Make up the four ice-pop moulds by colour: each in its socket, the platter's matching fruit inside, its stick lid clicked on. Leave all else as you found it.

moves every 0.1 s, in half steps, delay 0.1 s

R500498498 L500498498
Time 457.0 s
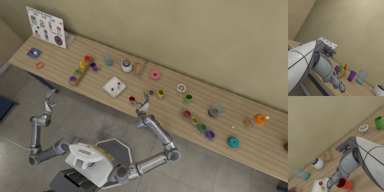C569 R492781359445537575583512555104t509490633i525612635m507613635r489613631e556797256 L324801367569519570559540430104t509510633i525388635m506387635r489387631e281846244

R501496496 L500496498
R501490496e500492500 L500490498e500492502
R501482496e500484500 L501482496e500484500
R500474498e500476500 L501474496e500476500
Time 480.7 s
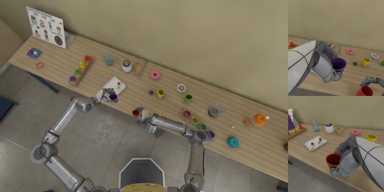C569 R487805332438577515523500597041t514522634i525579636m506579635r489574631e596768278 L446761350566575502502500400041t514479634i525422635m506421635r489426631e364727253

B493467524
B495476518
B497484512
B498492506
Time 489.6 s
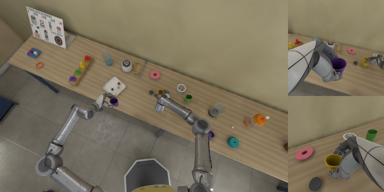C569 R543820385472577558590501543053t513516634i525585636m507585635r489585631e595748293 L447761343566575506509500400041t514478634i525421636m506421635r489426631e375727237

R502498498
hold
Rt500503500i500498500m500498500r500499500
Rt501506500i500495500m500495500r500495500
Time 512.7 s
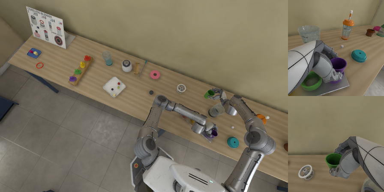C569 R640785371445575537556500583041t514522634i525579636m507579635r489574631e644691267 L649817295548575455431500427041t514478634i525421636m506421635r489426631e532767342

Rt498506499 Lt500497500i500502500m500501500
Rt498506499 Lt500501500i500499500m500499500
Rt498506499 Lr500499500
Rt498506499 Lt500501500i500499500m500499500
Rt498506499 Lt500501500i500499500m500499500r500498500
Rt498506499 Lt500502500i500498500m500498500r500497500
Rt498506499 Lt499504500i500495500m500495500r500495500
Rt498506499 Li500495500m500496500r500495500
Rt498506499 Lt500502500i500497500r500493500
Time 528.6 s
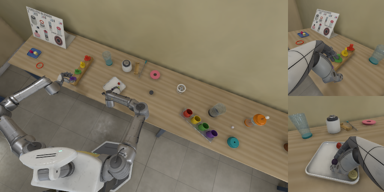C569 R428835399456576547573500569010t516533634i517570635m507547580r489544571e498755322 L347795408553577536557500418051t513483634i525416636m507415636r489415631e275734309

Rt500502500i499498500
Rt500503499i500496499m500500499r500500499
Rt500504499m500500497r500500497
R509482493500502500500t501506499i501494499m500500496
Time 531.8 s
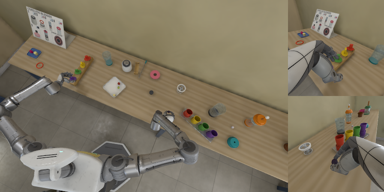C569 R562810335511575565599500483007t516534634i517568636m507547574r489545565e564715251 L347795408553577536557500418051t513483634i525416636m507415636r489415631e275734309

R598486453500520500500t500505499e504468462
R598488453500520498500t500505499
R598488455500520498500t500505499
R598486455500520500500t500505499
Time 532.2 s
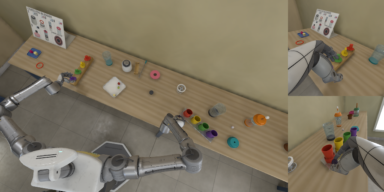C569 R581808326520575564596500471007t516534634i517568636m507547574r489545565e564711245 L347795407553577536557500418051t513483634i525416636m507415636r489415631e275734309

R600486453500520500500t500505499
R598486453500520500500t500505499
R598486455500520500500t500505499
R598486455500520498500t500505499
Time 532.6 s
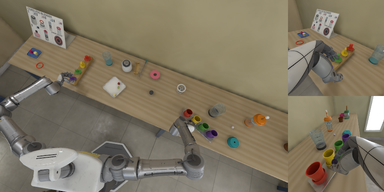C569 R604805315529575560590500456008t516534635i517568636m507547574r489545565e564706237 L347795408553577536557500418051t513483634i525416636m507415636r489415631e275734309

R598488455500520498500t500505499
R598490455500520500500t500505499
R598490453500522500500t500505499
R598492453500522500500t500505499
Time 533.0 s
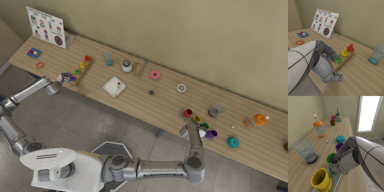C569 R623804306537574556583500445008t516534635i517568636m507547574r489545565e564706236 L347795408553577536557500418051t513483634i525416636m507415636r489415631e275734309

R596496454500520498500t500505499
R583506460500516498500t499505499e502522525
R561516471500514500500t499505499
R537514483500510500500t499506498
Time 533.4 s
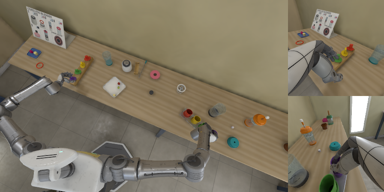C569 R643804296545574550575500434008t516534635i517568636m507547574r489545565e564709238 L347795407553577536557500418051t513483634i525416636m507415636r489415631e275734309

R514508490t499506498
Rt499505498
Rt499505499
Rt499505499
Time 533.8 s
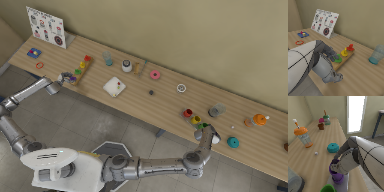C569 R649807294547574548572500430007t516534634i517568636m507547574r489545565e564712240 L348795408553577536557500418051t513483634i525416636m507415636r489415631e275734309

Rt499505499
R496498501t499505499
R494498501t499505499
R494496501t499506499
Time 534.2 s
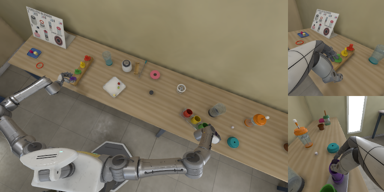C569 R648806294547574548572500430008t516534635i517568636m507547574r489545565e564712240 L347795408553577536557500418051t513483634i525416636m507415636r489415631e275734309

Rt499506499
Rt499505499
Rt499505498
R498500498t499505498
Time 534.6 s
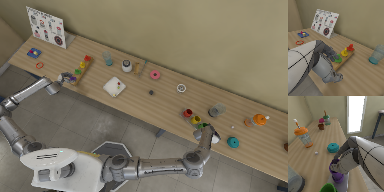C569 R648806294547574548572500430007t516534635i517568636m507547574r489545565e564712240 L347795408553577536557500418051t513483634i525416636m507415636r489415631e275734309

R498508498t499505498
R499518496t499505499
R499522496t499505499
R499518496502498498500t499505499
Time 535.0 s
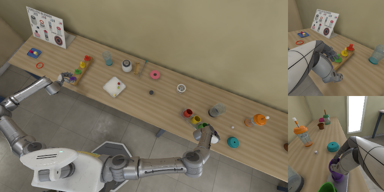C569 R648810294547574548572500430008t516534634i517568636m507547574r489545565e565714242 L347795408553577536557500418051t513483634i525416636m507415636r489415631e275734309

R498510498t499506499
R498502498500500500500t499506499
Rt499505499
Rt499505499
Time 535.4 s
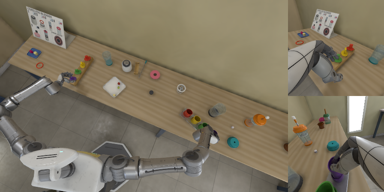C569 R648812294547574549572500431007t516534635i517568636m507547574r489545565e565715242 L347795408553577536557500418051t513483634i525416636m507415636r489415631e275734309

Rt499505498
Rt499505498
Rt499505499
Rt499505499
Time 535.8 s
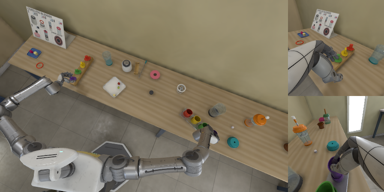C569 R648812294547574549572500431007t516534634i517568636m507547574r489545565e565715242 L347795408553577536557500418051t513483634i525416636m507415636r489415631e275734309

Rt499505499
Rt499506499
Rt499506499
Rt499505499
Rt499503499i500497499
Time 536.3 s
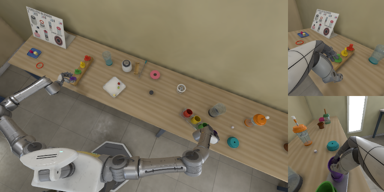C569 R648812294547574549572500431007t516534635i517568636m507547574r489545565e565715242 L347795408553577536557500418051t513483634i525416636m507415636r489415631e275734309

Rt500500499i500499500
Rt500499500i500501500
hold
Rt500499500i500501500
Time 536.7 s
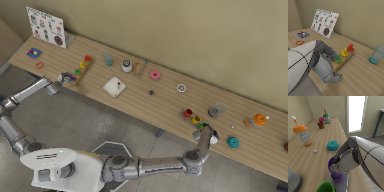C569 R648812294547574549572500431010t515532635i517569636m507547574r489545565e565715242 L347795408553577536557500418051t513483634i525416636m507415636r489415631e275734309

Rt500499500i500502500
Rt500498500
hold
R490486500500498500500t500499500
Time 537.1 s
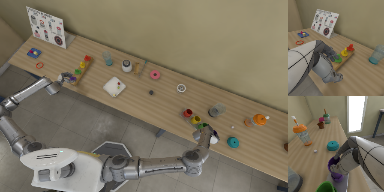C569 R648812294547574549572500431011t515531635i517570636m507547574r489545565e565715242 L347795408553577536557500418051t513483634i525416636m507415636r489415631e275734309

R475464506500492500500
R453454515500486502500
R425466525500480502500m500500502r500499503
R406482534499476504500i499499500m500499504r500499504
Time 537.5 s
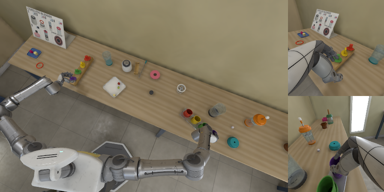C569 R642805297543574551577500436012t515531635i517571636m507547574r489545565e564710238 L347795408553577536557500418051t513483634i525416636m507415636r489415631e275734309

R397492539499474504500t500501500m500500505r500499505
R397496539499474504500m500500502
R399500537499474504500m500500502
R399502539499474506500m500500502r500500501
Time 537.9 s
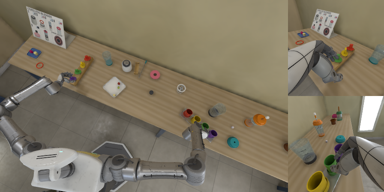C569 R620804306531576558587502451011t515532635i516570636m507547578r489543571e563704234 L347795408553577536557500418051t513483634i525416636m507415636r489415631e275734309

R399502537499474506500
R397504539499474504500
R397504539499474504500
R399504539499474504500
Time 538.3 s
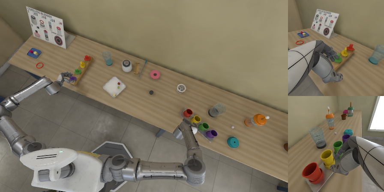C569 R596805316516577562595505470010t515532635i516570636m507547580r489543571e563704234 L347795408553577536557500418051t513483634i525416636m507415636r489415631e275734309

R401504539499474504500
R399506539499474504500e502510525
R399506539499474506500e502510529
R399504539499474504500e501514531
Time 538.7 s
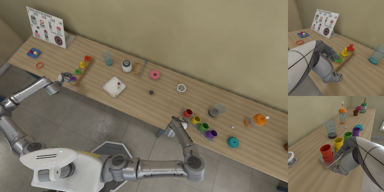C569 R577807324504578563599507486010t515532635i516570636m507547580r489543571e563705237 L347795408553577536557500418051t513483634i525416636m507415636r489415631e275734309

R399504539499474504500e501516535
R399504539499474504500
R399506539499474506500
R399506539499474506500
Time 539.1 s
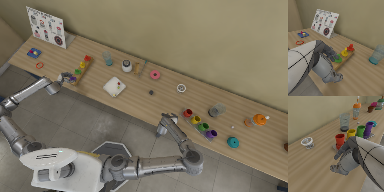C569 R556808333490578561599509504010t515532635i516570636m507547580r489543571e564708244 L347795408553577536557500418051t513483634i525416636m507415636r489415631e275733309

R401504539499474504500
R401504539499474504500
R399504539499474504500e489526559
R399504541499474504500
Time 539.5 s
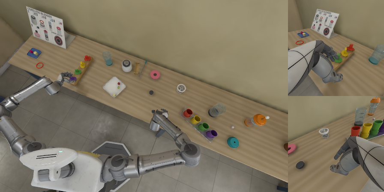C569 R535809342476578557597513522010t515532635i516570636m507547580r489543571e563714253 L347795408553577536557500418051t513483634i525416636m507415636r489415631e275734309

R399504541499474504500
R399504539499474504500
R401504539499474506500
R400504541497474506500e473522569
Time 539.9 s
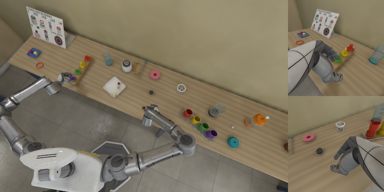C569 R513811352464578551590515540010t515532635i516570636m507547580r489543571e561720265 L347795408553577536557500418051t513483634i525416636m507415636r489415631e275734309

R400506541499474504500e471522570
R399506541499474504500e463526571
R399506539499476504500e465524567
R399504539499474504500e457524568
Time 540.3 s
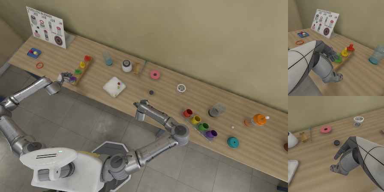C569 R491812361453577542581519556010t515532635i516570636m507547580r489543571e555724279 L347795408553577536557500418051t513483634i525416636m507415636r489415631e275734309

R401506539499474504500e455522566
R400506541499474506500e449520567
R400508541499474506500e445518566
R400510541499476504500e441518566
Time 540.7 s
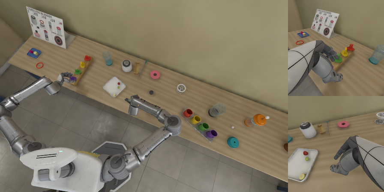C569 R470814370444576532568521570010t515532635i516570636m507547580r489543571e546729293 L347795408553577536557500418051t513483634i525416636m507415636r489415631e275734309

R403514540499476504500e440518561
R412518535499476504500e439520555
R431522528499480504500e447516544
R455520517500486502500
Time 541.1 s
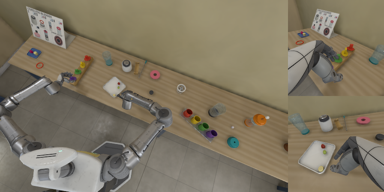C569 R450817379437575521554524580010t515532635i516570636m507547580r489543571e534732307 L347795408553577536557500418051t513483634i525416636m507415636r489415631e275734309

R481510507
hold
hold
hold
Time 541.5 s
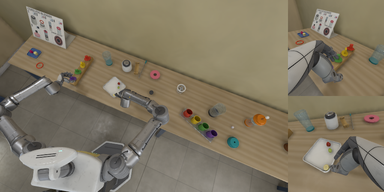C569 R446820381436575518551524583010t515532635i516570636m507547580r489543571e529734311 L347795408553577536557500418051t513483634i525416636m507415636r489415631e275733309

hold
hold
R505500497
hold
hold
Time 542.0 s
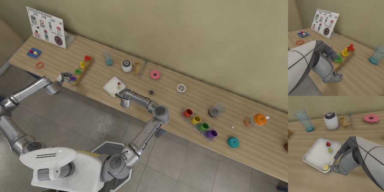C569 R446820381436575518551524583010t515532635i516570636m507547580r489543571e529734310 L347795408553577536557500418051t513483634i525416636m507415636r489415631e275734309

R503500496
hold
R498500498
R483516503t499497499i500503499
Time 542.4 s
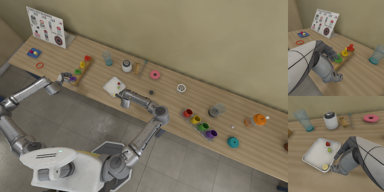C569 R446820380436575518551524583010t515532635i516570636m507547580r489543571e530734310 L347795408553577536557500418051t513483634i525416636m507415636r489415631e275734309

R467538507t499496499i500504499
R456552509i500504500
R454552511502500502500
R462542508
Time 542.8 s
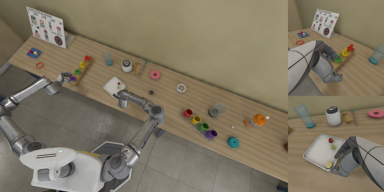C569 R439829383436574517551524583016t515528634i516574635m507547580r489543571e524741313 L347795408553577536557500418051t513483634i525416636m507415636r489415631e275734309

R475528502
R488512498
hold
R500500498
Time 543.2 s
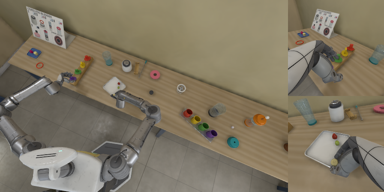C569 R434834384435574518551524583016t515528634i516574636m507547580r489543571e519747315 L347795408553577536557500418051t513483634i525416636m507415636r489415631e275733309

hold
Ri500498500
Rt500504501i500494500
hold
